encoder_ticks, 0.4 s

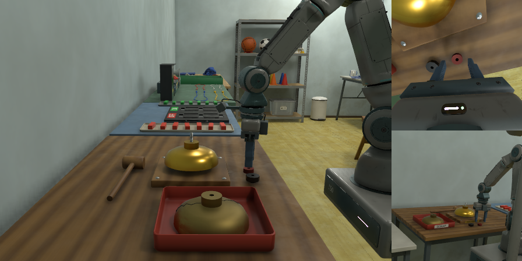R joints 43 15 41 130 -15 39 -160, 421 -41 39, 1 0 -100, -22 -98 0, 53. Torso joints 396. Camera 573 872 338, 0 -97 -23, -100 0 0
2542,2214,2512,3525,1879,2497,233,53,396

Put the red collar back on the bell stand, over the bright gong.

2538,2218,2509,3526,1874,2493,237,53,396
